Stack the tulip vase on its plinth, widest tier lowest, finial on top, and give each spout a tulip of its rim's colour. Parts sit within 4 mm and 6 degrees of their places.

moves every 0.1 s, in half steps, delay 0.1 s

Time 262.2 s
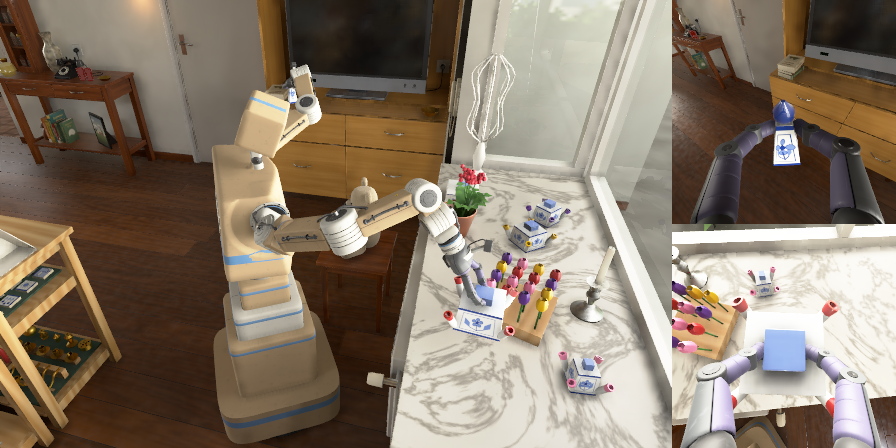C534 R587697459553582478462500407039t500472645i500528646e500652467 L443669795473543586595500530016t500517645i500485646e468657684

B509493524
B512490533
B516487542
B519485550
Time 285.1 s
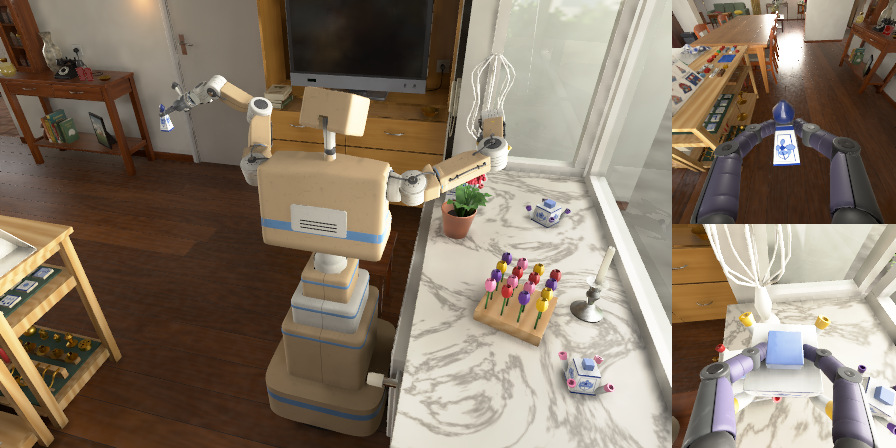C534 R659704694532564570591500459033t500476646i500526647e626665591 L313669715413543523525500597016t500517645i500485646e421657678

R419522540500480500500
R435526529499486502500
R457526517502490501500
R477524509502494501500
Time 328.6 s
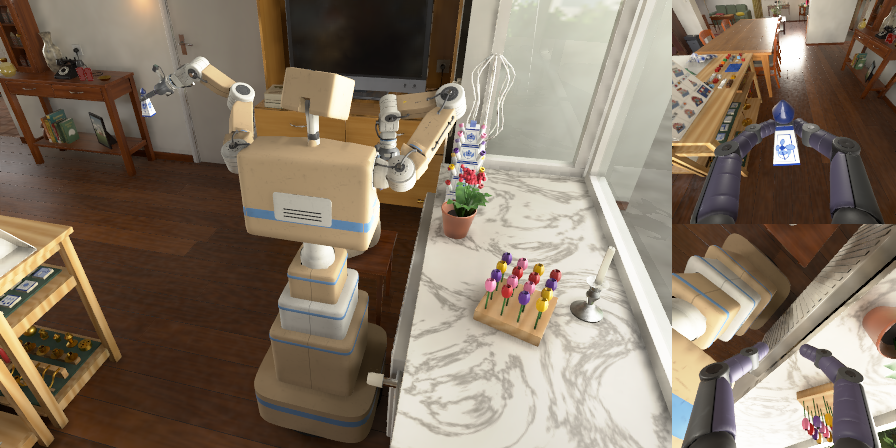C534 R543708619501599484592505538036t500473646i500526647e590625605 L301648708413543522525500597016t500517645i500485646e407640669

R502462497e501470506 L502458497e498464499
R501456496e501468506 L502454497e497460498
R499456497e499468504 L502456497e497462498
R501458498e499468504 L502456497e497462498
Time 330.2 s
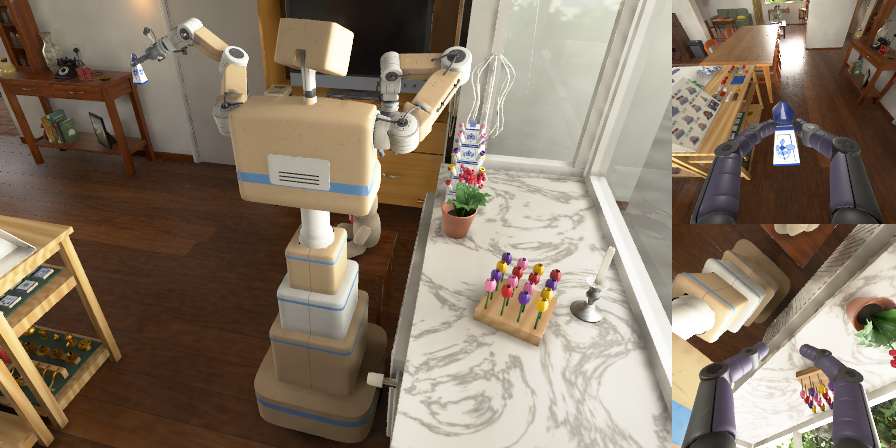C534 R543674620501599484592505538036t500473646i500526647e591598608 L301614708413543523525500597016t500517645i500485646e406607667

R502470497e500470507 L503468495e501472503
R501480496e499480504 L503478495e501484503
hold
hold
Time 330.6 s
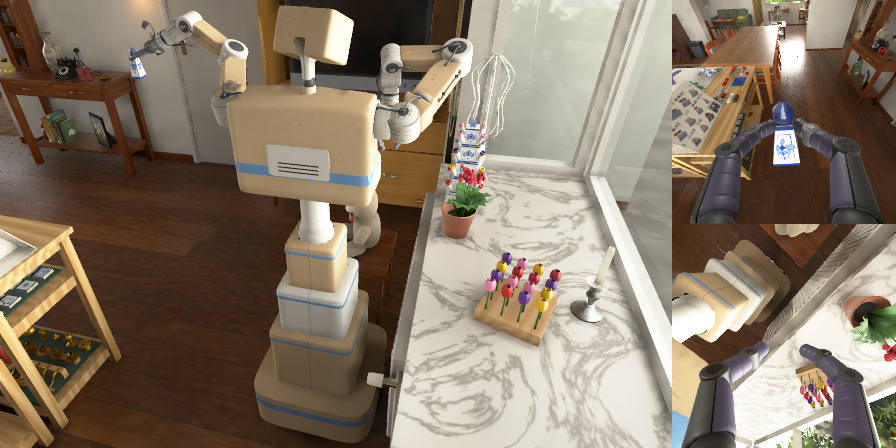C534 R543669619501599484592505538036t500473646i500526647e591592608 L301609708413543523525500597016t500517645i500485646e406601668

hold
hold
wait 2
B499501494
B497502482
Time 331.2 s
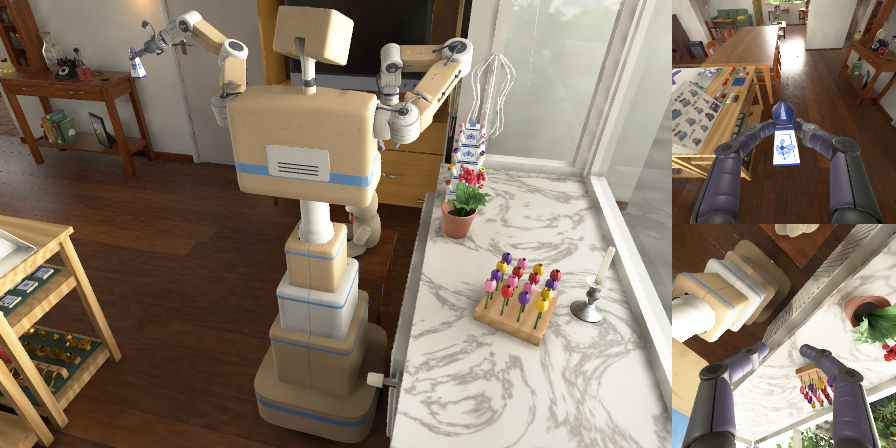C534 R543669619501599484592505538036t500473646i500526647e591592608 L301609708413543522525500597016t500517645i500485646e406601668

B495504469
B494506458
B492508447
B490509438
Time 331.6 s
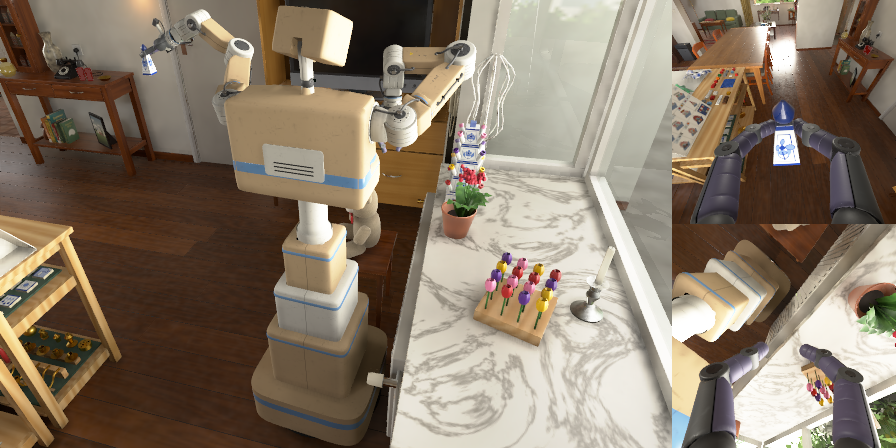C534 R545669613500599484595505530036t500473646i500526647e592592598 L310609721415543530533499594016t500517645i500485646e412601672

B489510431
B489511425
B489511422
B488511420
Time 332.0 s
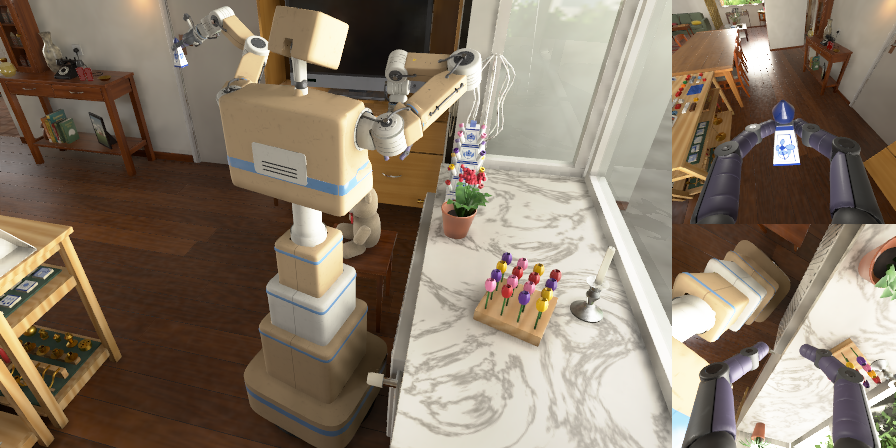C534 R546668596497599485599505511036t500473646i500526647e589592572 L337609748422543546550500586016t500517645i500485646e426601681

B488511422
B489511427
B490510433
B491508440
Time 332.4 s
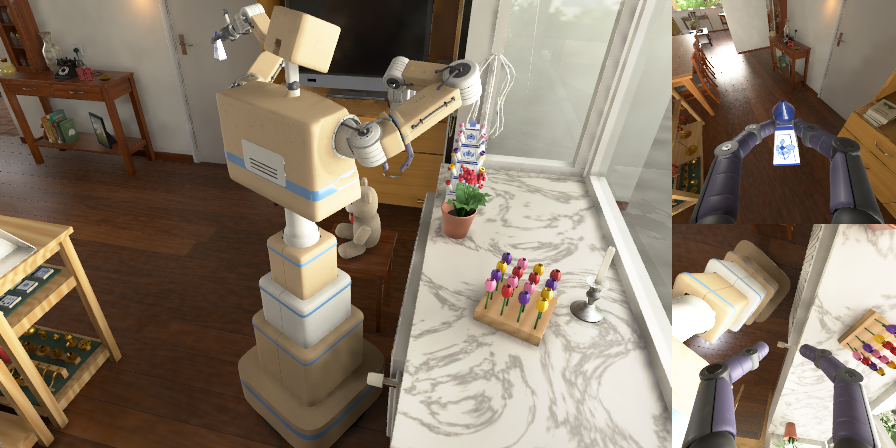C534 R543668577493599486599505489036t500473646i500526647e579592544 L373609772434543562568500573016t500517645i500485646e446601686

B492507450
B494505461
B496504473
B498502486
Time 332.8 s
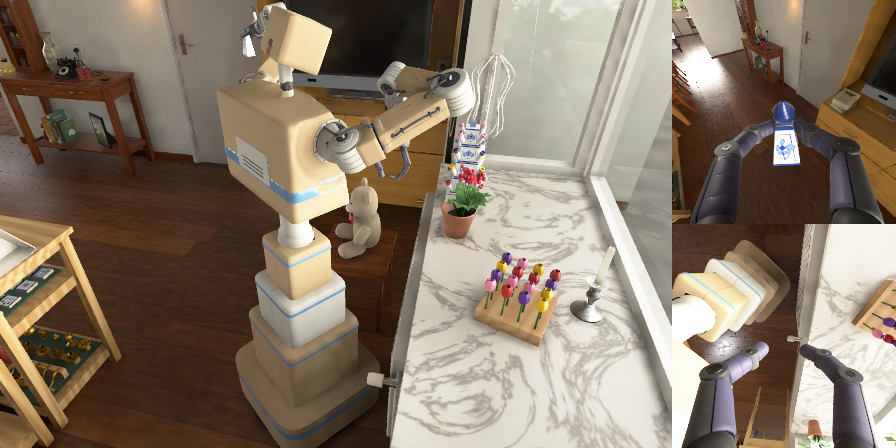C534 R538668564491599487596505473036t500473646i500526647e569592526 L401609783445543571579500561016t500517645i500485646e459601687

B499501493
B500500492
B501500483
B502500474
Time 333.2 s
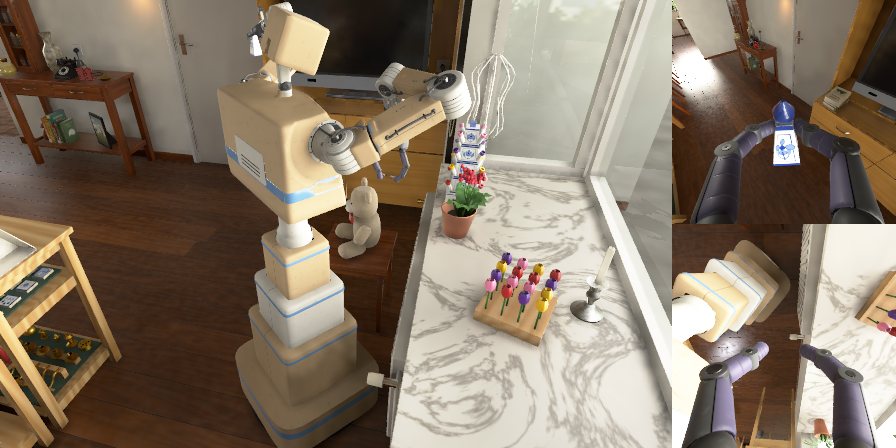C534 R537668562491599487595505470036t500473646i500526647e567592523 L408609785447543573581500559016t500517645i500485646e463601687

B503500464
B503500456
B503499448
B503499441
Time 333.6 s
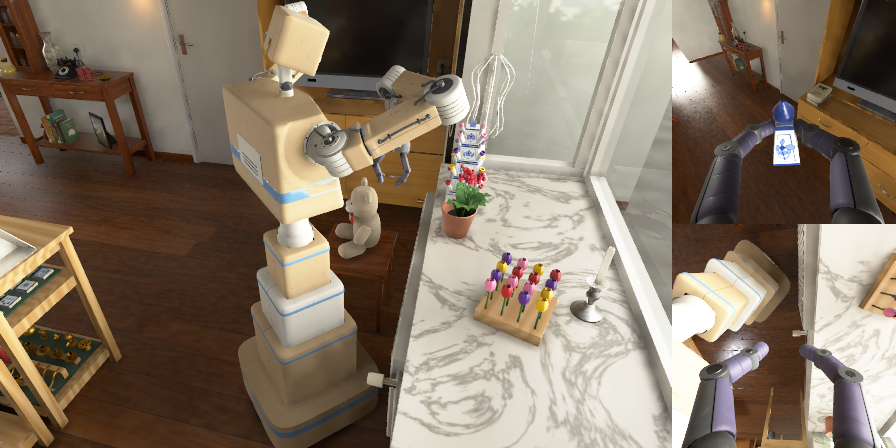C534 R537668555490599488592505461036t500473646i500526647e563592513 L430609790455543578587500550016t500517645i500485646e475601687

B504500435
B504500430
B505500426
B505499420
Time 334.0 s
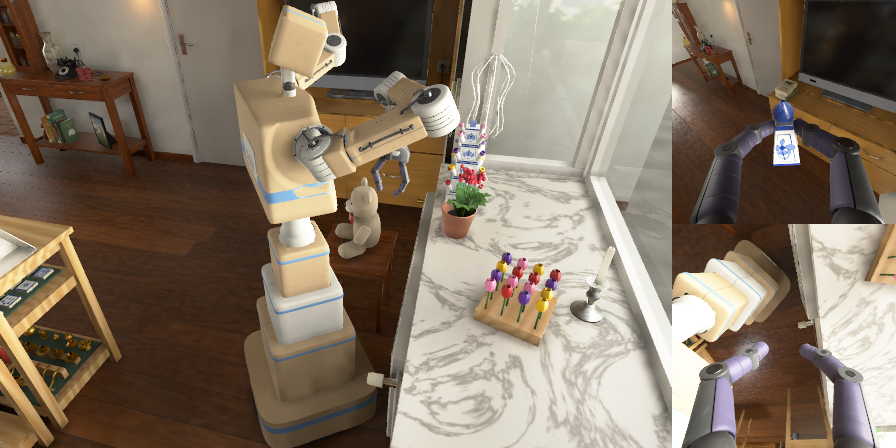C534 R534668541488599491583505444036t500473646i500526647e552592495 L473609792470543585594500533016t500517645i500485646e498601682

B505499418
B505499415
B505500415
B505500417
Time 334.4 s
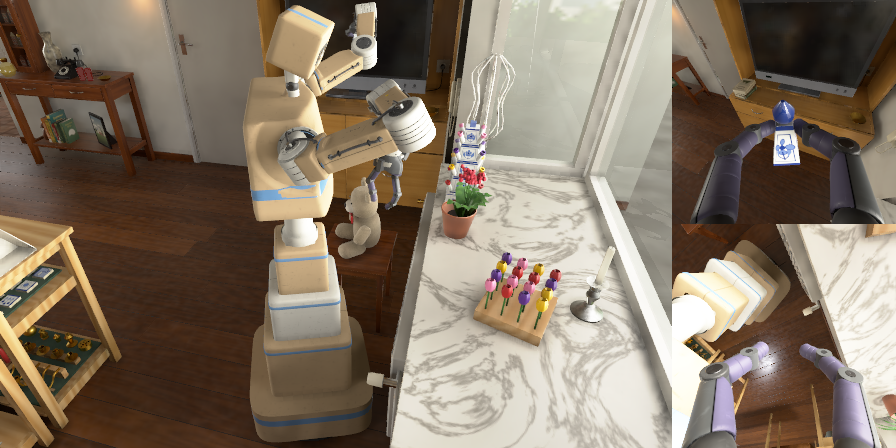C534 R527668524486599494567505426036t500473646i500526647e533592475 L528609782491543590600500510016t500517645i500485646e526601670

B505499416
B505499420
B504500422
B504500426
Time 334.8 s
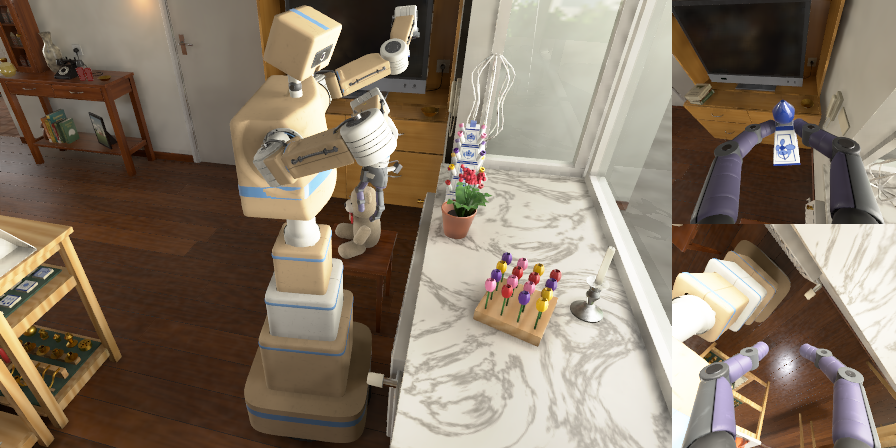C534 R516668510485599497548505412036t500473646i500526647e510592461 L579609761513543589599500486016t500517645i500485646e550601652

B504499431
B504499439
L497496498 B503500445
B503500452
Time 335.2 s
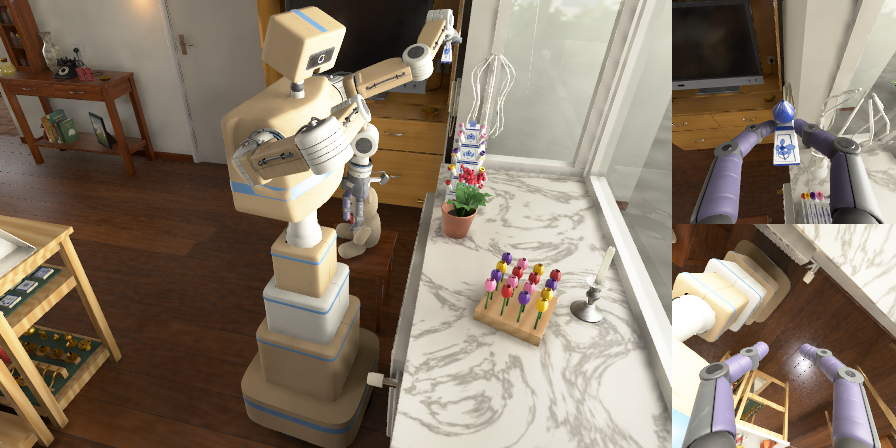C534 R504668500485599501529505404036t500473646i500526647e488592454 L616609733531543585594500466016t500517645i500485646e566601633

B503500459
B502500468
B501500477
B501500487
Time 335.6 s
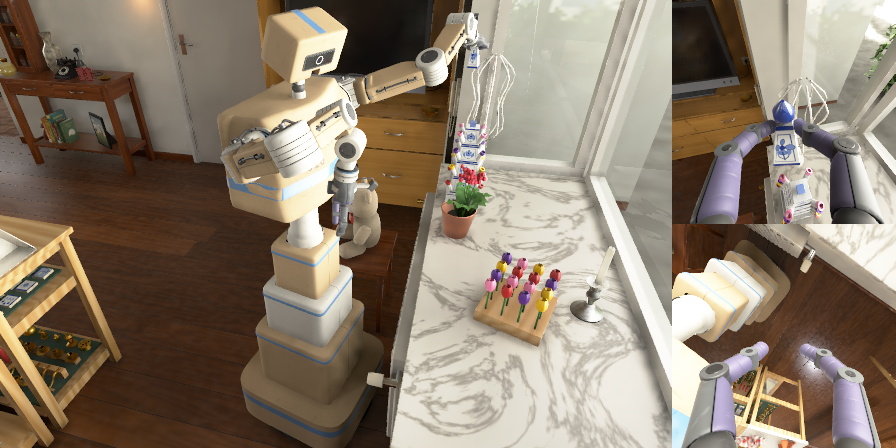C534 R496668496485599502517505402036t500473646i500526647e475592452 L636609712541543580589500454016t500517645i500485646e574601619

R496498499
hold
hold
hold
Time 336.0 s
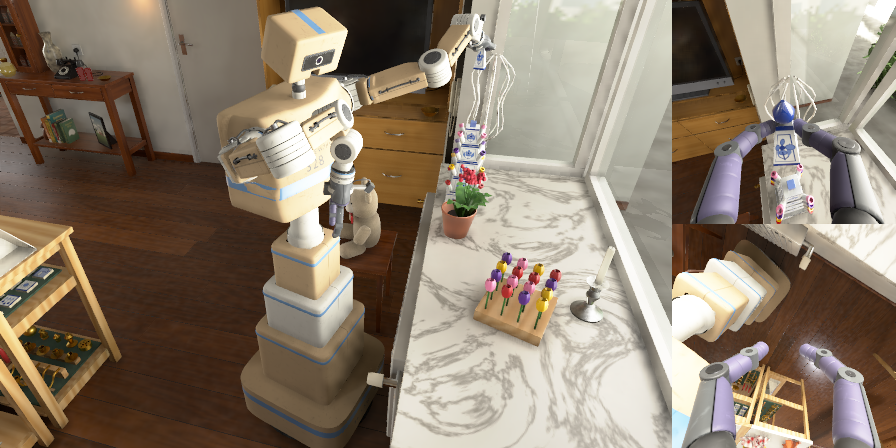C534 R495668495485599503514505401036t500473646i500526647e472592451 L640609708543543579588500452016t500517645i500485646e575601617

hold
L496520495500498500500
L499550494500494500500
L501574491500490500500
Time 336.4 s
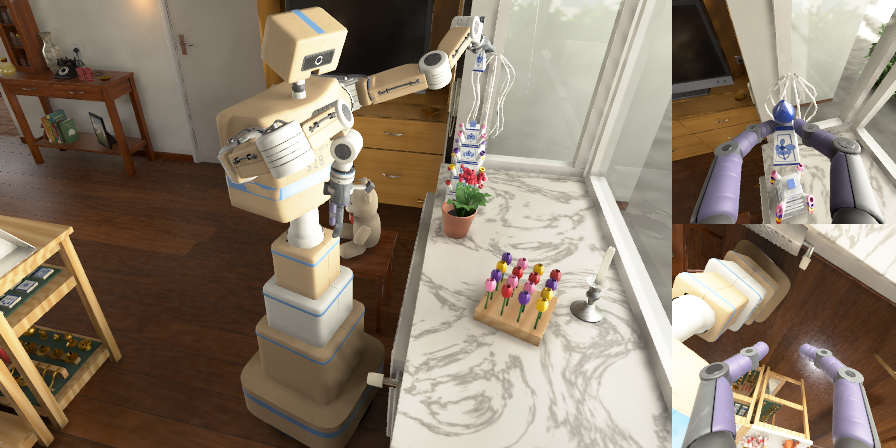C534 R495668495485599503514505401036t500473646i500526647e472592451 L640612708542543580588499453016t500517645i500485646e576602616

L501590491500486500500
L499596490500482500500
L500600488500482500500
L500600488502482501500
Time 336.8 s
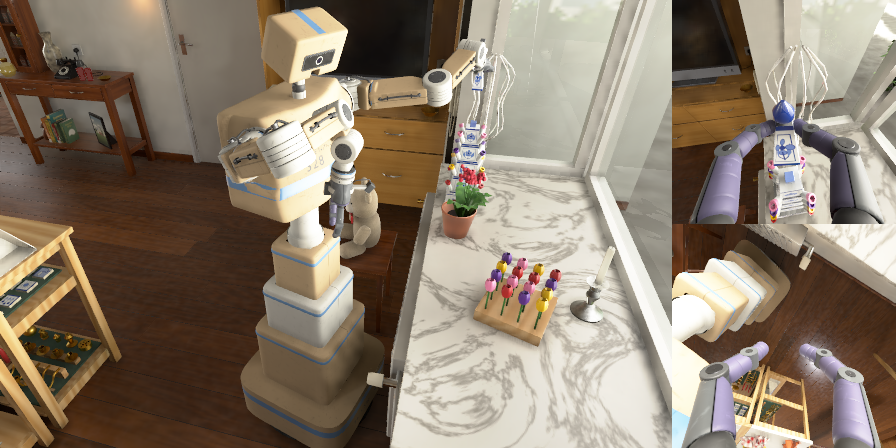C534 R495668495485599503514505401036t500473646i500526647e472592451 L641632707533543584593500463016t500517645i500485646e578615612

L499596490502482501500
L501588491500484500500
L500572493498488499500
L498556496500492500500
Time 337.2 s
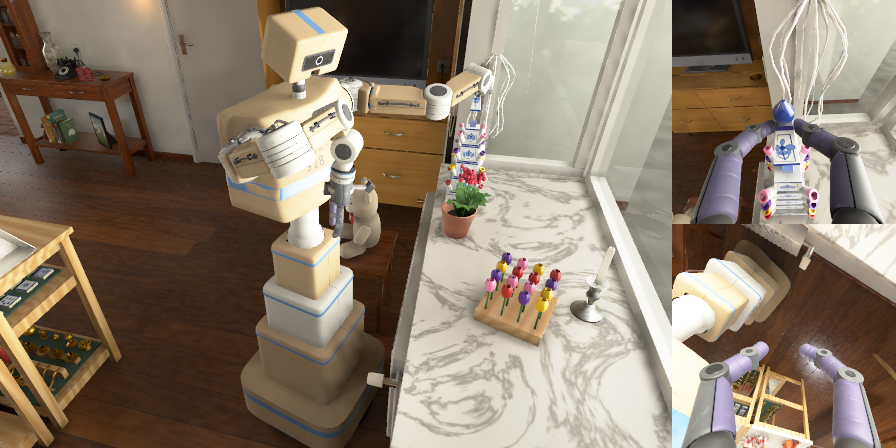C534 R495668495485599503514505401036t500473646i500526647e472592451 L641652705523543587597500474016t500517645i500485646e579627612

L495538497
L495520497
hold
L497498498
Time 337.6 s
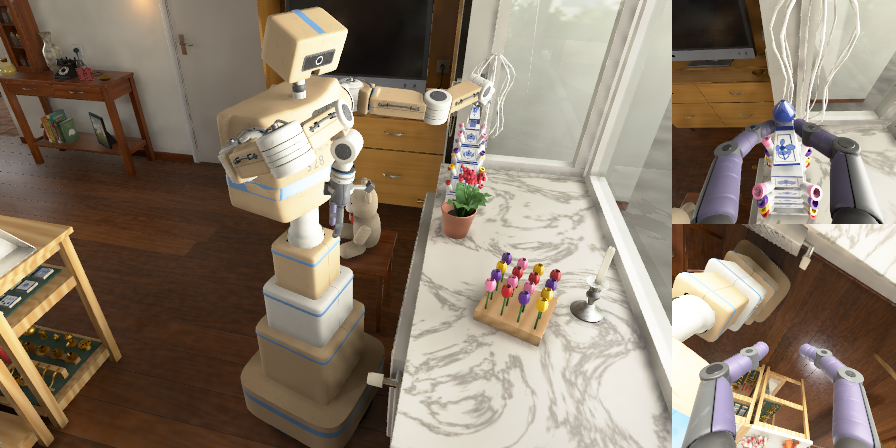C534 R495668495485599503514505401036t500473646i500526647e472592451 L641660705521543588597500477016t500517645i500485646e578631613

hold
hold
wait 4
L494494498
hold
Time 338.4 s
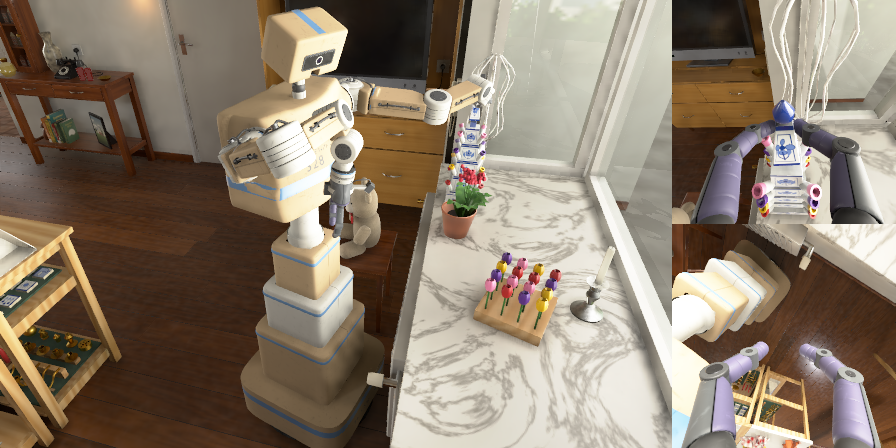C534 R495668495485599503514505401036t500473646i500526647e472592451 L642661704521543588597500477016t500517645i500485646e578631613

L495494497
hold
hold
L496496499
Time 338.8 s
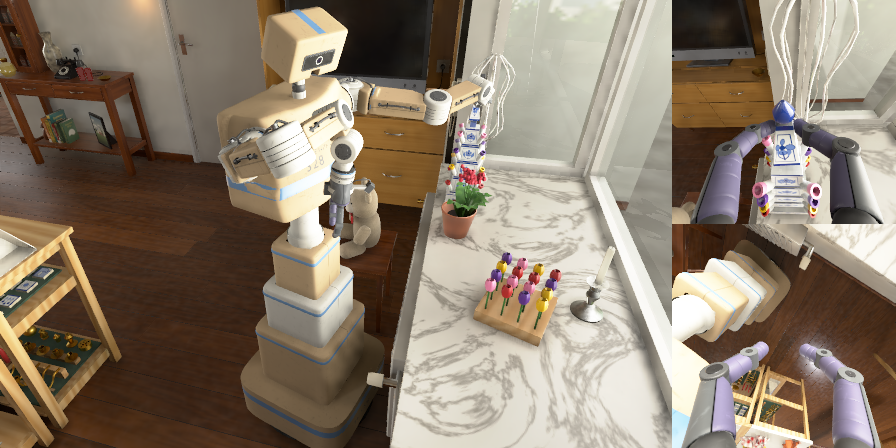C534 R495668495485599503514505401036t500473646i500526647e472592451 L641660704521543588597501477016t500517645i500485646e578631613

L494500501500502500500
L494506501500506500500
L496508499500506500500
L494508498500506500500
L494506498
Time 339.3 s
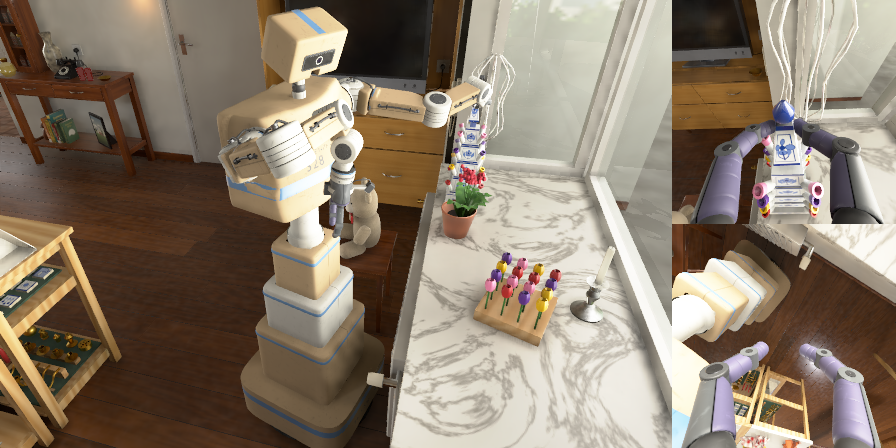C534 R495668495485599503514505401036t500473646i500526647e472592451 L641662704523543587597501474016t500517645i500485646e578633612

L496508499
L496508499
L496508499
L496506499
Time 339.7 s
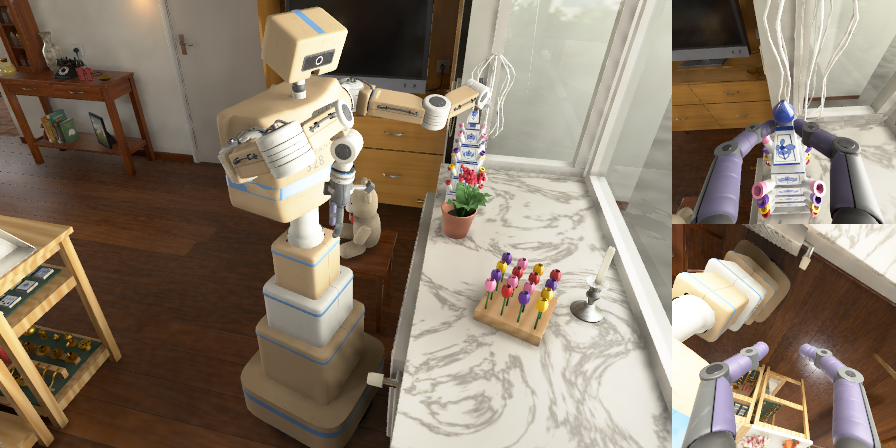C534 R495668495485599503514505401036t500473646i500526647e472592451 L641665704525543587596501472016t500517645i500485646e578635611

L496506499
L496508499
L497508498
L496508499
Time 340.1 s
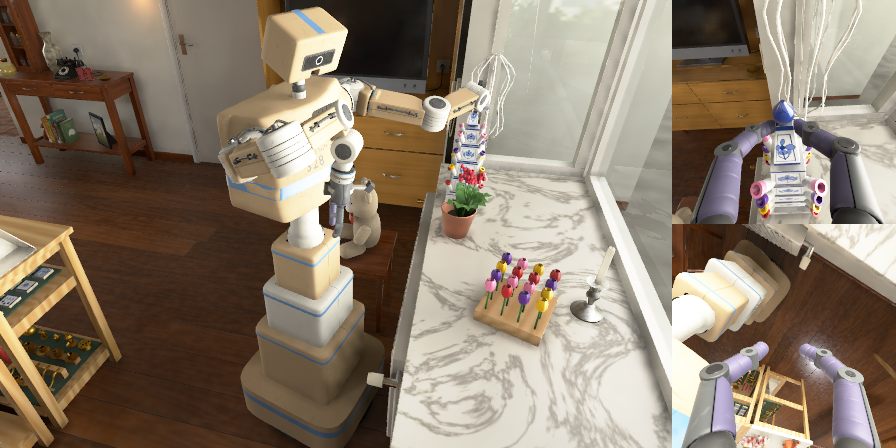C534 R495668495485599503514505401036t500473646i500526647e472592451 L641667704525543587596501472016t500517645i500485646e577637611

L496508499
L496508499
hold
L497494498
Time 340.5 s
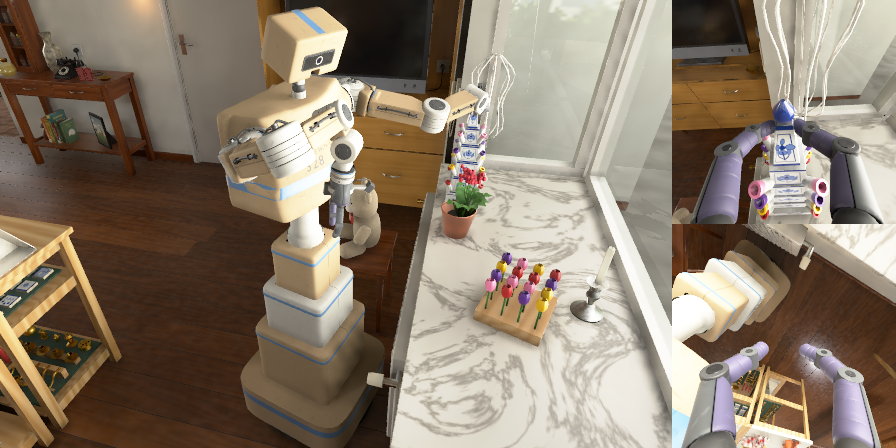C534 R495668495485599503514505401036t500473646i500526647e472592451 L641669705525543587596500472016t500517645i500485646e577638612

hold
hold
hold
hold
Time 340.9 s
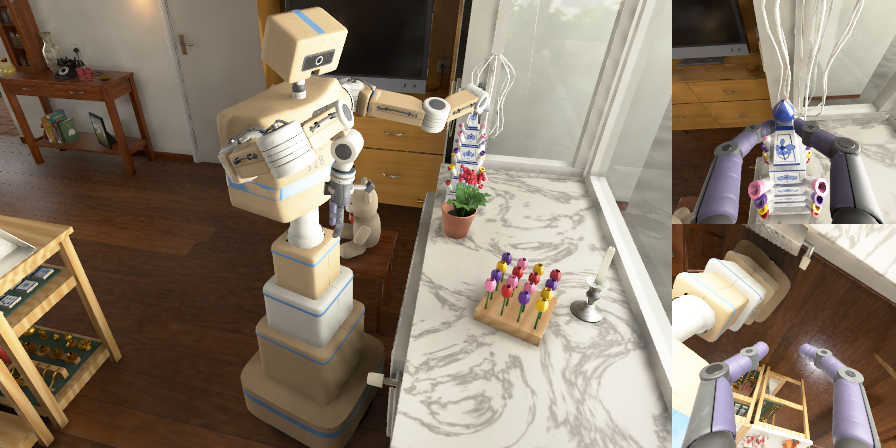C534 R495668495485599503514505401036t500473646i500526647e472592451 L641669705525543587596501472016t500517645i500485646e577638612

hold
Lt500489496i500516494
Lt500499500i500501500
Lt500502500i500498500
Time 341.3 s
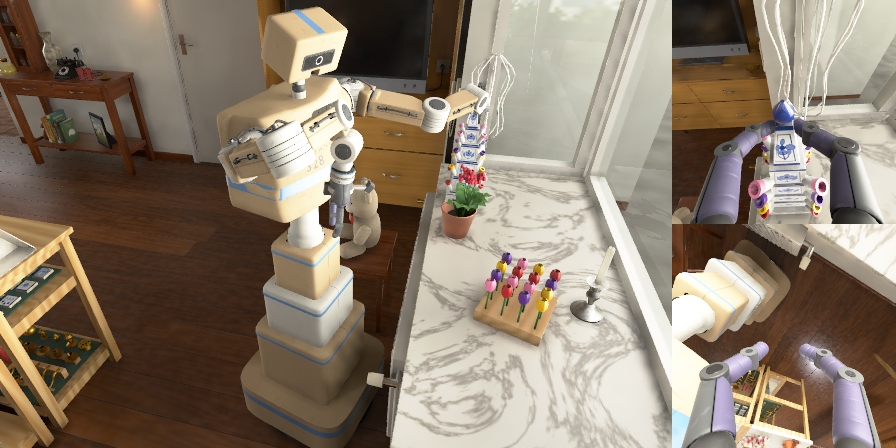C534 R495668495485599503514505401036t500473646i500526647e472592451 L641669704525543587596501472016t500517645i500485646e577638612

Lt500504500i500496500
Lt500511500i500489500
Lt500512500i500487500
Lt500507500i500491500
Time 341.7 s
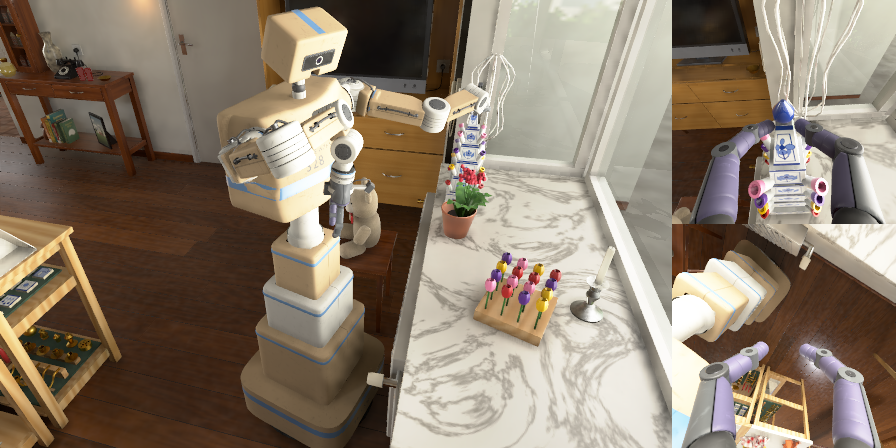C534 R495668495485599503514505401036t500473646i500526647e472592451 L641669704525543587596501472026t500522646i500480647e577638612

hold
hold
hold
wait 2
L494478491
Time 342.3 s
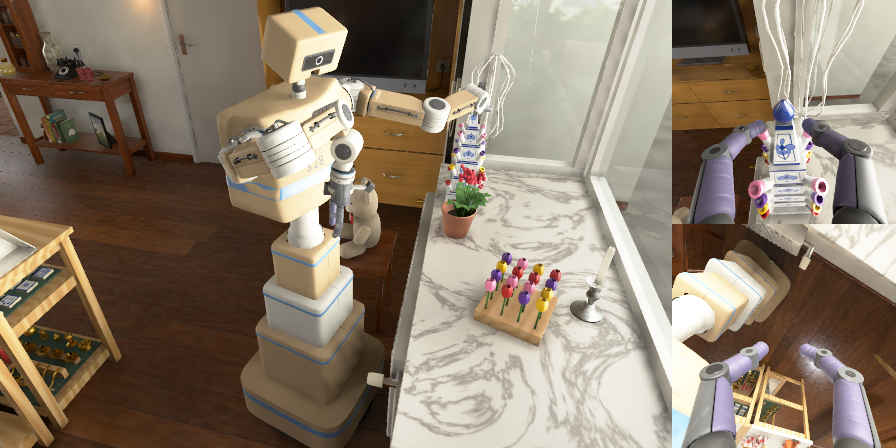C534 R495668495485599503514505401036t500473646i500526647e472592451 L641669704525543587596501472042t500529646i500471647e577638612

L491458485
L492444480
L492444480
L492452480498500499500
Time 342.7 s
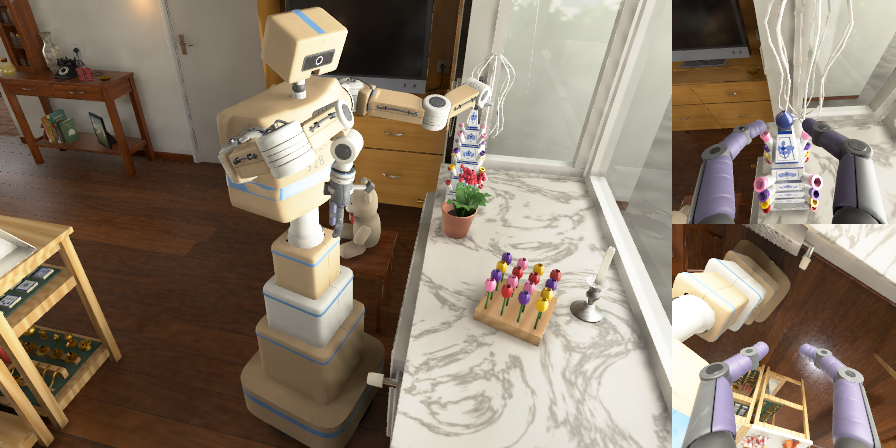C534 R495668495485599503514505401036t500473646i500526647e472592451 L640661701525543587596501472042t500529646i500471647e577635609

L492464480
L492484473496500499500
L488506463493500503500
L486528455491500503500
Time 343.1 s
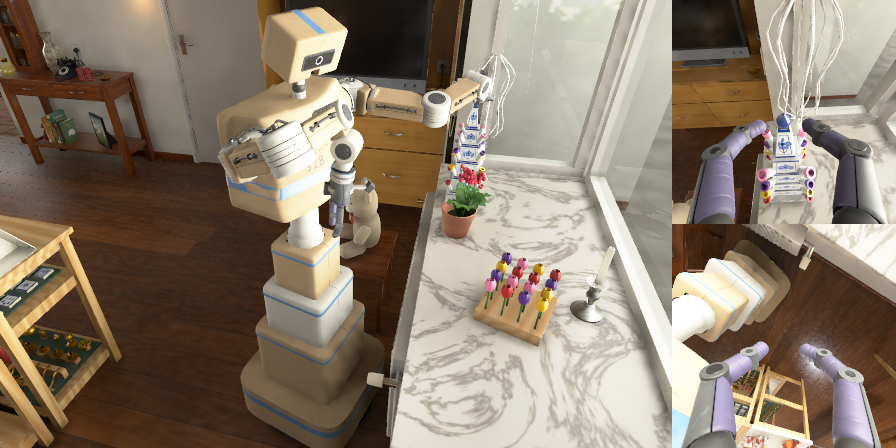C534 R495668495485599503514505401036t500473646i500526647e472592451 L639656696525545585596500472042t500529646i500471647e576630605

L486540455489498502500
L488540461489498502500
L491532470
L492516483497500501500
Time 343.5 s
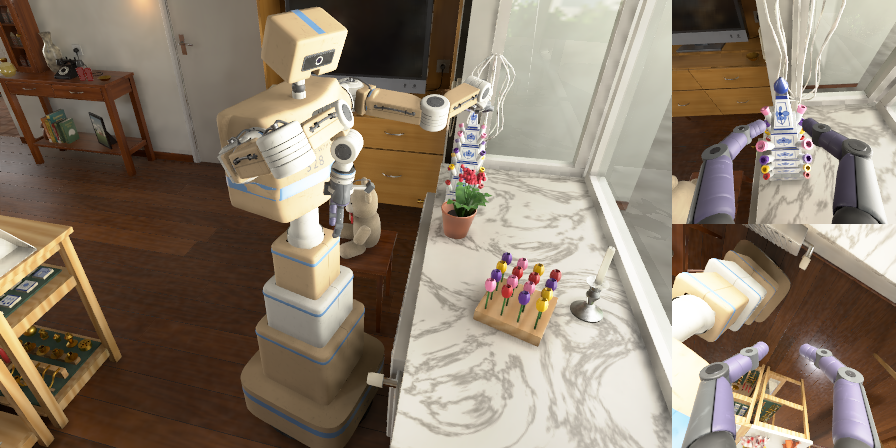C534 R495669495485599503514505401036t500473646i500526647e472592451 L637664688524552582596500473042t500529646i500471647e574631600

hold
hold
hold
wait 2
L499498502
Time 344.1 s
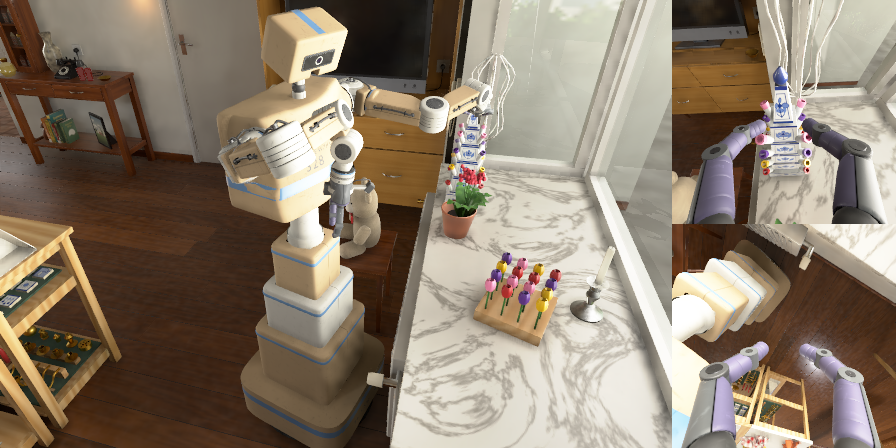C534 R495668495485599503514505401036t500473646i500526647e472592451 L637666686523552582596500473042t500529646i500471647e574632598

hold
hold
hold
B500499498
B499498492
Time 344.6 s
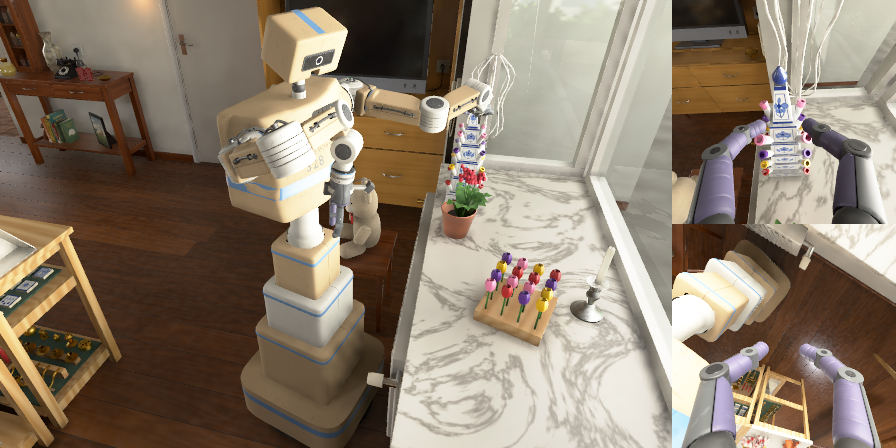C534 R495668495485599503514505401036t500473646i500526647e472592451 L637666686523552582596500473042t500529646i500471647e574632599

B497496483
B495493473
B494490465
B492488456
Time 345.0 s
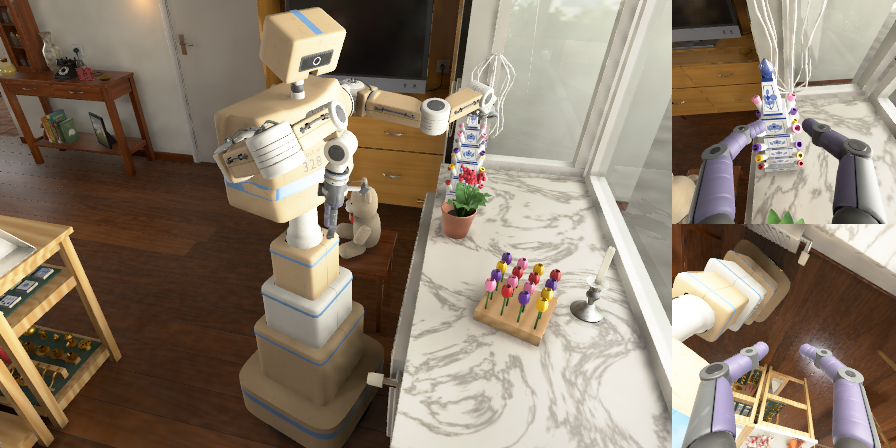C534 R490668493485599503510505401036t500473646i500526647e465592450 L641666678527552581595500468042t500529646i500471647e573632593

B490487448
B489485442
B488483435
B487482428
